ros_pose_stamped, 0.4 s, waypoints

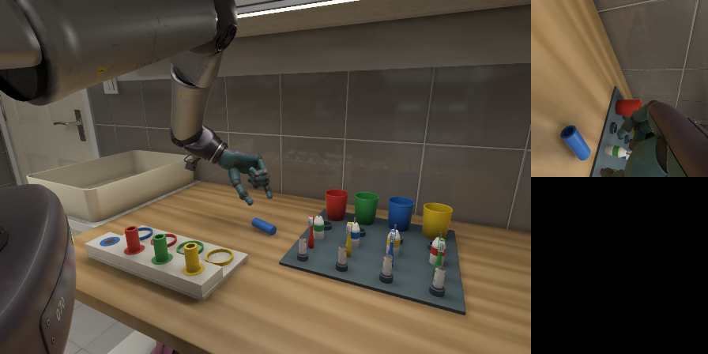R 519 375 87, 13 -68 -73, 98 19 -1, 28, tips 15 17 125, 15 77 126, 6 43 74, -10 40 66, -22 40 59. Base. Camera 196 -241 351, 46 84 -29, 87 -49 -3
pose: {position: {x: 0.5186, y: 0.3747, z: 0.0874}, orientation: {x: 0.591, y: 0.717, z: -0.238, w: 0.283}}
gripper: {position: 0.0284}
thumb: {thumb_x: 0.0150, thumb_y: 0.0167, thumb_z: 0.1245}
index: {index_x: 0.0147, index_y: 0.0767, index_z: 0.1257}
middle: {middle_x: 0.0064, middle_y: 0.0434, middle_z: 0.0741}
ring: {ring_x: -0.0098, ring_y: 0.0405, ring_z: 0.0659}
little: {little_x: -0.0216, little_y: 0.0395, little_z: 0.0594}
base: {forward: 0.0000, left: 0.0000, turn_left: 0.000}

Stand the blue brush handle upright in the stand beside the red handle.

pose: {position: {x: 0.5250, y: 0.3688, z: 0.0128}, orientation: {x: 0.582, y: 0.716, z: -0.243, w: 0.300}}
index: {index_x: 0.0145, index_y: 0.0772, index_z: 0.1256}
middle: {middle_x: 0.0064, middle_y: 0.0434, middle_z: 0.0742}
little: {little_x: -0.0212, little_y: 0.0396, little_z: 0.0592}
base: {forward: 0.0001, left: 0.0001, turn_left: 0.000}
